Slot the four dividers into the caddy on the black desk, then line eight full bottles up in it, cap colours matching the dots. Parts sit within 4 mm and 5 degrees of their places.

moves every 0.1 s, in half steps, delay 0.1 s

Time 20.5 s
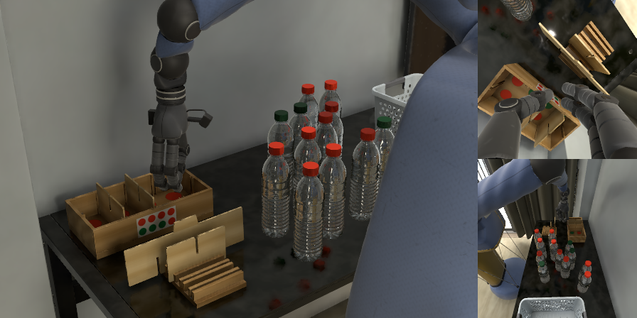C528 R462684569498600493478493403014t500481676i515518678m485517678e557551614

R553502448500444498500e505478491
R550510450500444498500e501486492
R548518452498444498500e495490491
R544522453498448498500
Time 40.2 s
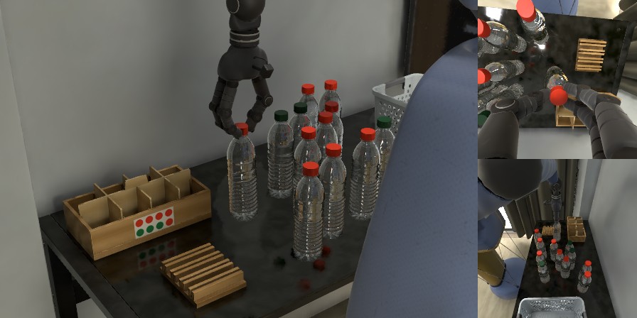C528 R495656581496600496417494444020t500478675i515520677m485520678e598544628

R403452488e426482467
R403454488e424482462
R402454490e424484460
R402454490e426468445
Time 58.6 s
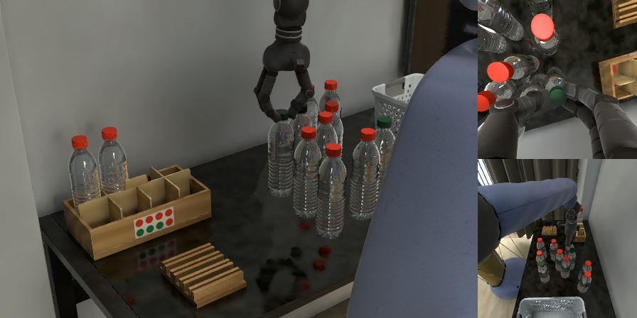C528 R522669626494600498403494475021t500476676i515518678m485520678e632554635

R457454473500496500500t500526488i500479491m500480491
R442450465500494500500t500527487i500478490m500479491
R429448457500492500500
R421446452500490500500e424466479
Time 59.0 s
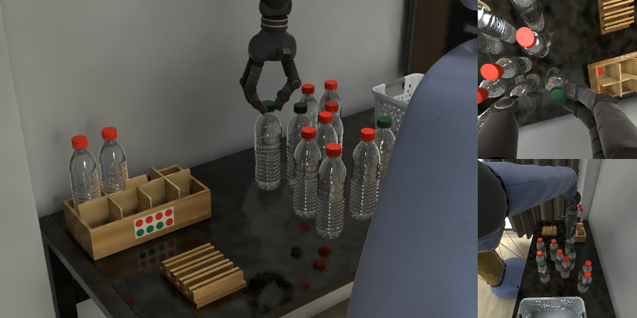C528 R510660619494600498405494471020t500477675i515517677m485520677e621547632

R418444448500490500500e421462474
R418444448500490500500e421468472
R418450448500490500500e423474472
R416452447500490502500e421476470
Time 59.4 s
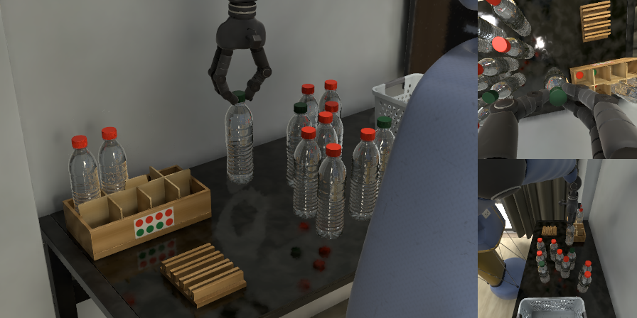C528 R494650610495600498407495465020t500477675i515517677m485520677e607540627

R414454445500490502500e419478468
R414458443500490500500e418482466
R412464445500490500500e414484461
R410466445500490502500e416486460
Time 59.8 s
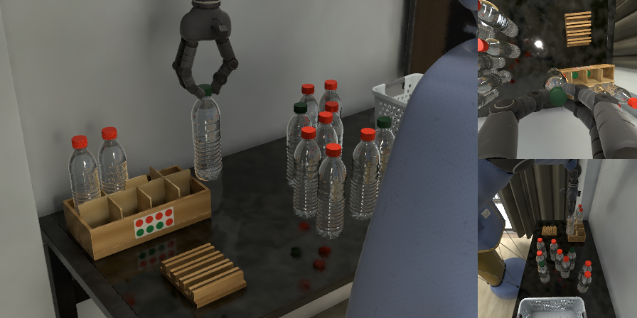C528 R476642599496600497410495458020t500477675i515517677m485520677e589535619

R408468446502488502500e415490457
R407474452502488502500e411494453
R404482458500488500500e409500451
R404488464500490502500e411506451
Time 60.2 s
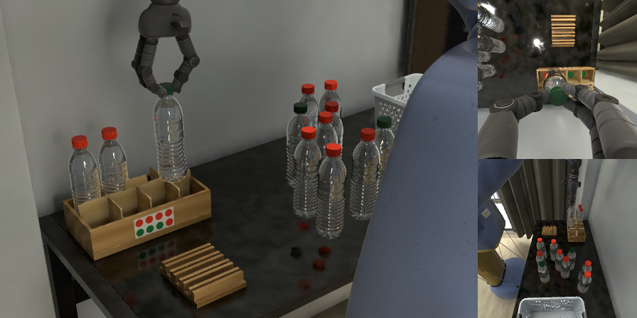C528 R455637588496600497414495450020t500477675i515517677m485520677e570532609

R413492471500492502500e421508454
R428494477502492502500
R452494484502494502500
R473494489
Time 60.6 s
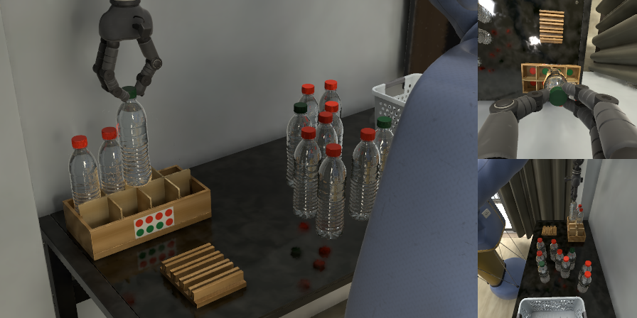C528 R438637583496600496417494444020t500477675i515517677m485520677e553532598

R491494495
hold
hold
hold
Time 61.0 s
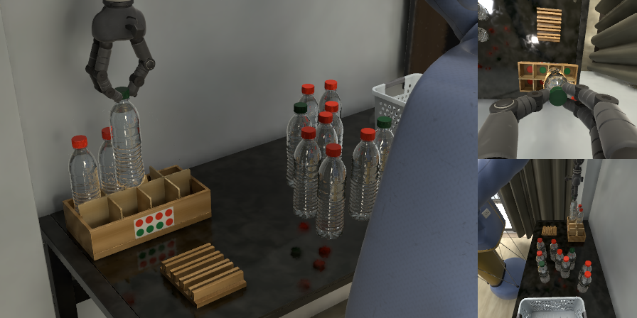C528 R436637582495600496417494444020t500477675i515517677m485520677e550533596

hold
R502498498498498500500
R506504503496498501500
R509520505496500501500
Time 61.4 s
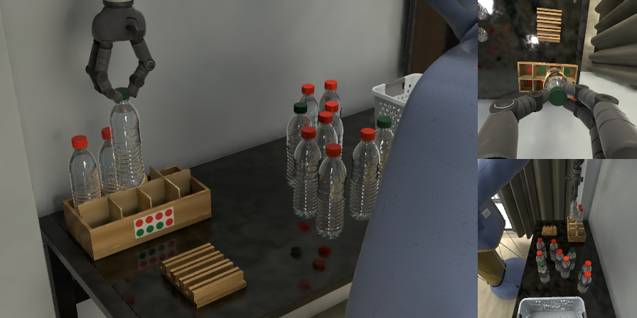C528 R436637582495600495418493443020t500477675i515517677m485520677e551533597

R509536505496502501500
R504542500
R498542498e488526513
R497548494e485528510
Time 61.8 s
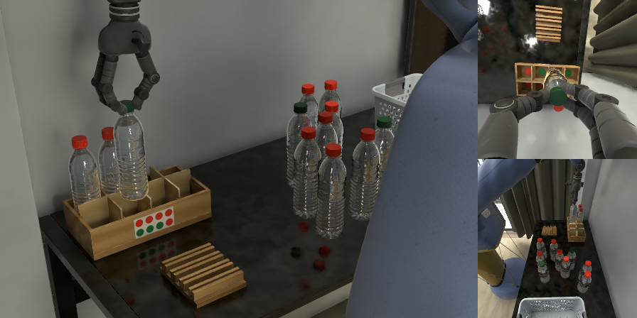C528 R437645584494600493418491444020t500477675i515518677m485520677e552539602

R499572494e482544518
R500594500e479556522
R501604504t500521492i500476491e479558522
R503588506t500517494i500476492m500475492e482546516
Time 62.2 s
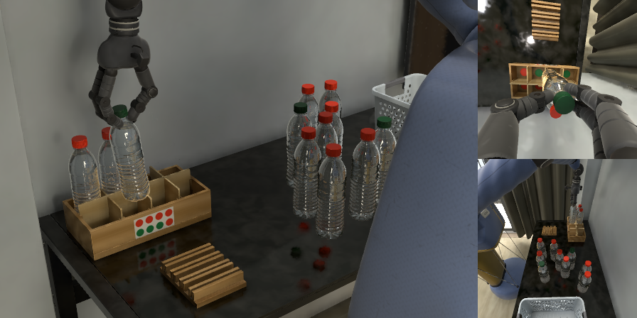C528 R436652582493599492418490444018t500484671i515523677m485527678e550543604

R506582503t500512497i500476492m500475492
R498496498500500500500t500508500i500476493m500475493
R500494500t500502502i500476493m500475493
hold
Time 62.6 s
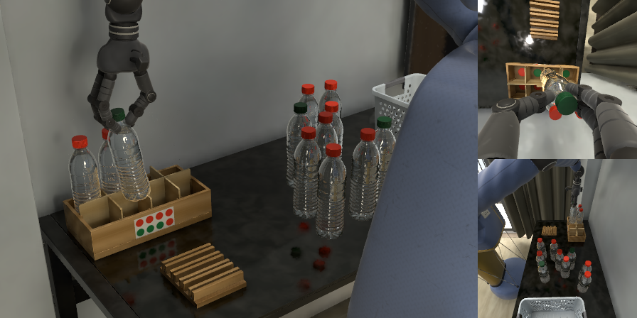C528 R435653583492599491418488444019t500483673i515521678m485527679e550545605

Rt500509497
hold
R502510496
R502510498t500512496i500482494m500480493
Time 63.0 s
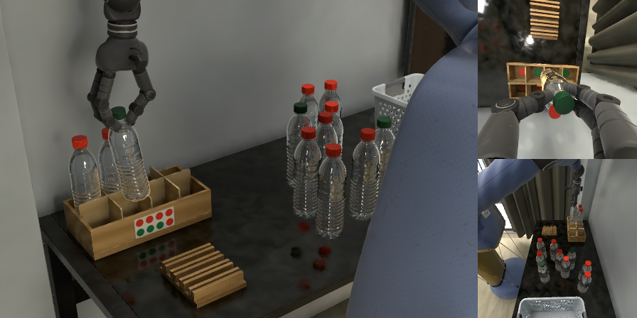C528 R435653582493599492418489444019t500482673i515521678m485526679e549544605

R502508498
R500506498t500514495i500481493m500479492
R500506498
R500504498t500516493i500481492m500479492
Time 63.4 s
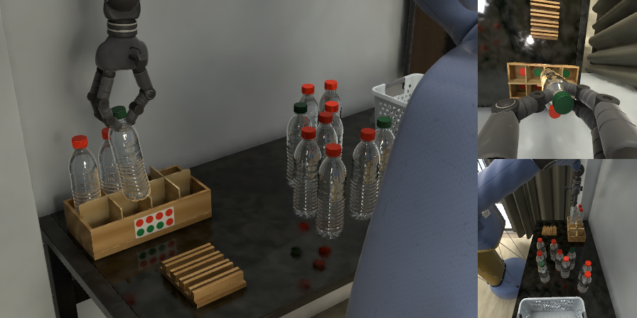C528 R435653582493599492418490444019t500482673i515520678m485526679e549544604

R502504498
R502502496
Rt500518493i500479492m500477492
R500498498
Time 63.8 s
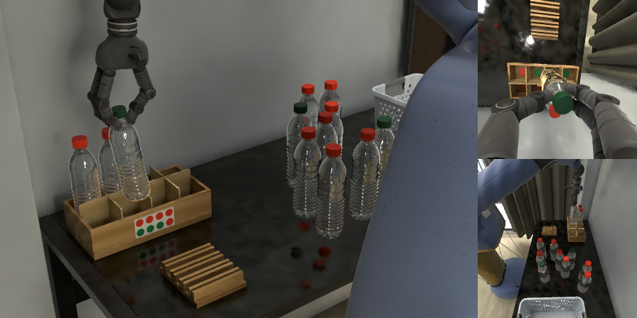C528 R435652582493599492418490444019t500482673i515520678m485525679e550544604

R502494498e505500505
R502490496498500504500e511500509
R505488495497500506500t500519491m500478491e516502514
R505486495497500506500t500521490
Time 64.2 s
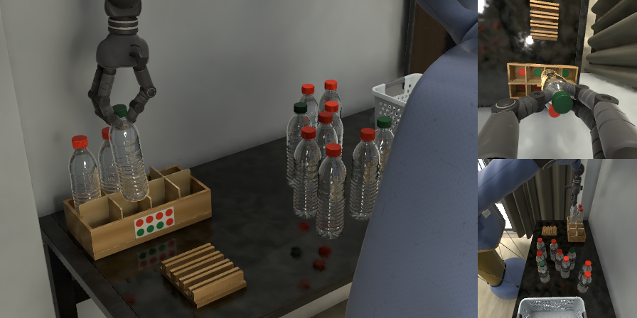C528 R435651582492599491418488444018t500481674i515518678m485524679e551543605

R503488494497500506500
Rt500522490i500480491m500477491
R500494496500500504500
Rt500523489i500479491m500477490
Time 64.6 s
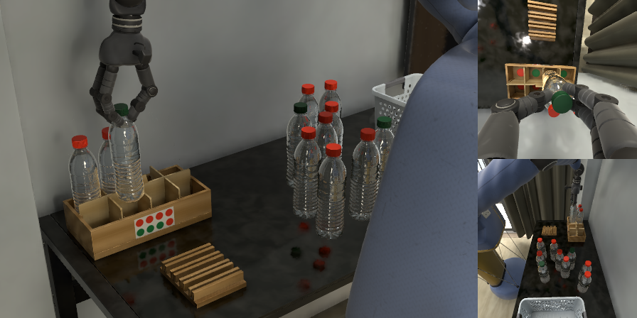C528 R436650582489599489418485445017t500481674i515518678m485524679e554543607

hold
hold
hold
R500494498500500500500
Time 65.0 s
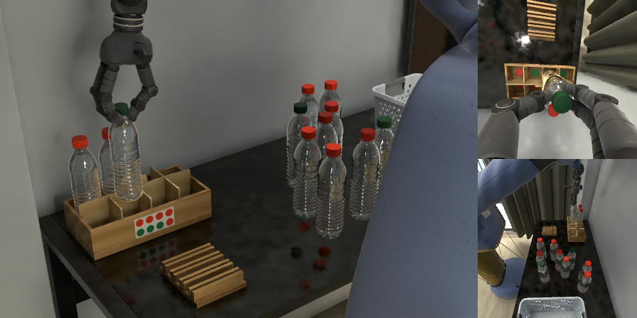C528 R436650582488599489418484445017t500481674i515518678m485523679e555543608

R500494498498500500500
R500494500
R500496500498500500500
R500498498498500500500
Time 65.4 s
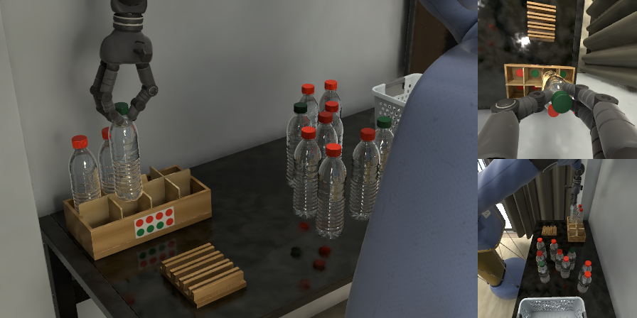C528 R436650582489599488418484445017t500481674i515518678m485523679e555544608

R498502498
R498508498
R500512496
R500518496
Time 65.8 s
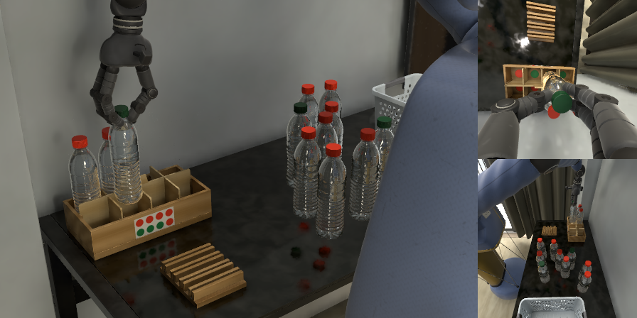C528 R436652582489598487418483445017t500481674i515518678m485523679e554545609

R500524498500500502500
R500534498
R500538498e489526509
R499540496e487524506
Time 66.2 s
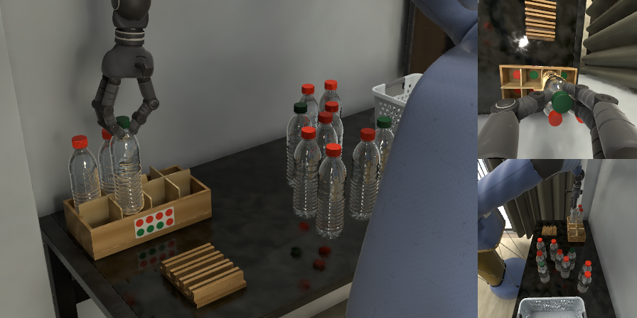C528 R436659582489598486418483445017t500481674i515518678m485523679e554549611

R499536496e487524506
R500532496t500524488i500480491m500478491e491524507
R502526498e491520505
R502516498
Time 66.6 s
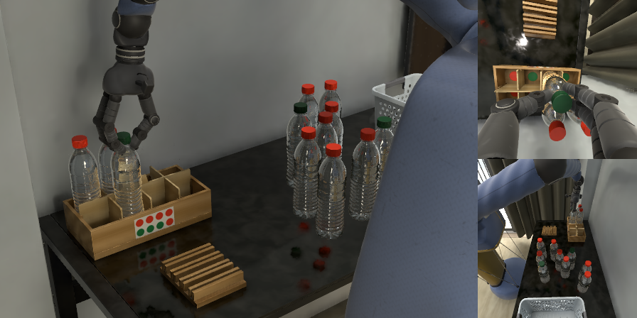C528 R435668582489598486418483445017t500481674i515518678m485523679e552554612

R500508498
R500504498
R500502498
R500500498
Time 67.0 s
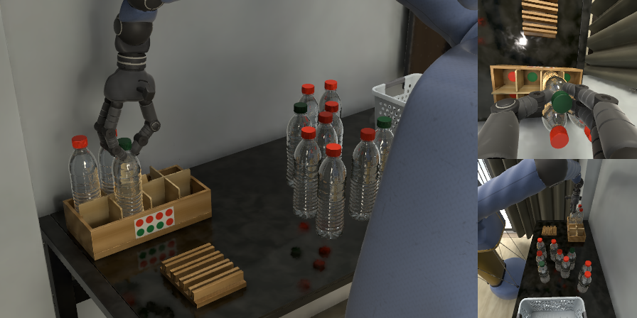C528 R436671582488598486418483445017t500481674i515518678m485523679e552556613

R500504496t500518492i500485494m500484494
Rt500506497i500495498m500494498
R500504498t500499500i500501500m500501500
Rt500498500i500502500m500502500
